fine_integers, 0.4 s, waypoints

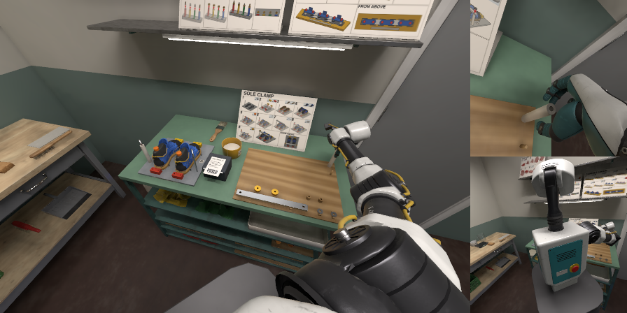R 347 -797 115, 0 0 -100, 43 -90 0, 38, tips 15 20 124, 24 74 125, 7 74 125, -10 40 66, -22 39 59. Base. Head -30 45. Camera 61 -48 710, 61 -35 -71, -50 -87 0
34680,-79650,11497,-30644,-6845,-45,3825,1468,2034,12447,2382,7362,12513,673,7356,12488,-984,4022,6565,-2154,3917,5909,0,0,0,-5242,7845

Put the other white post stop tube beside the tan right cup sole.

34685,-79653,11511,-30647,-6845,-47,2415,1477,2930,12452,2382,6675,12514,672,6670,12489,-993,3985,6518,-2143,3924,5830,-14,-19,-1,-5223,7844
